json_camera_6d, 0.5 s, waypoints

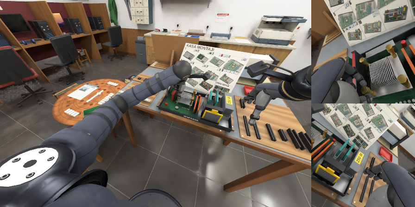R 332 23 368, 0 73 68, 44 -61 66, 96, tips 15 -12 123, 21 106 124, 4 106 125, -13 107 122, -28 104 102. L 135 -52 604, 0 74 68, -18 67 -72, 8, tips 16 -31 124, 16 -63 125, 7 -45 69, -10 -40 63, -22 -40 56. Base. Camera 1262, 0 -73 -68
{"right": {"position": [0.332, 0.023, 0.368], "rotation": [-0.899, -0.298, 0.322, 0.438, -0.610, 0.660], "gripper": 0.096, "thumb": [0.015, -0.012, 0.123], "index": [0.021, 0.106, 0.124], "middle": [0.004, 0.106, 0.125], "ring": [-0.013, 0.107, 0.122], "little": [-0.028, 0.104, 0.102]}, "left": {"position": [0.135, -0.052, 0.604], "rotation": [0.985, 0.118, -0.130, -0.175, 0.667, -0.724], "gripper": 0.008, "thumb": [0.016, -0.031, 0.124], "index": [0.016, -0.063, 0.125], "middle": [0.007, -0.045, 0.069], "ring": [-0.010, -0.040, 0.063], "little": [-0.022, -0.040, 0.056]}, "base": [0.000, 0.000, 0.000]}

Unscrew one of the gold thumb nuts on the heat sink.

{"right": {"position": [0.333, 0.023, 0.367], "rotation": [-0.899, -0.298, 0.321, 0.438, -0.609, 0.661], "gripper": 0.096, "thumb": [0.015, -0.012, 0.123], "index": [0.021, 0.106, 0.124], "middle": [0.004, 0.106, 0.125], "ring": [-0.013, 0.107, 0.122], "little": [-0.028, 0.104, 0.102]}, "left": {"position": [0.134, -0.053, 0.605], "rotation": [0.984, 0.119, -0.132, -0.178, 0.670, -0.721], "gripper": 0.000, "thumb": [0.007, -0.042, 0.123], "index": [0.025, -0.052, 0.123], "middle": [0.007, -0.045, 0.068], "ring": [-0.010, -0.041, 0.062], "little": [-0.021, -0.040, 0.055]}, "base": [0.000, 0.000, 0.001]}
